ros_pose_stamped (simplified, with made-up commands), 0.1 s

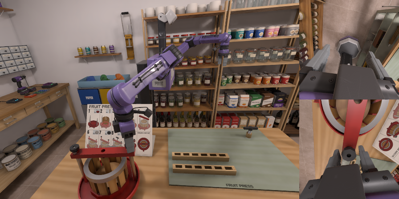R 50 -781 243, 0 0 -100, -56 83 0, 48. L 540 216 370, 1 0 -100, 22 -98 0, 94. Base. Camera 271 -1178 625, -27 88 -40, 96 26 -7
right_pose: {position: {x: 0.0503, y: -0.7812, z: 0.2431}, orientation: {x: 0.291, y: -0.957, z: 0.000, w: 0.001}}
right_gripper: {position: 0.0475}
left_pose: {position: {x: 0.5404, y: 0.2162, z: 0.3702}, orientation: {x: 0.994, y: 0.109, z: 0.004, w: 0.002}}
left_gripper: {position: 0.0940}
base: {forward: 0.0000, left: 0.0000, turn_left: 0.000}

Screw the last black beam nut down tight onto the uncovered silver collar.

right_pose: {position: {x: 0.0504, y: -0.7815, z: 0.2439}, orientation: {x: 0.544, y: -0.839, z: -0.004, w: 0.001}}
left_pose: {position: {x: 0.5404, y: 0.2161, z: 0.3703}, orientation: {x: 0.994, y: 0.109, z: 0.004, w: 0.002}}
base: {forward: 0.0002, left: 0.0000, turn_left: 0.000}
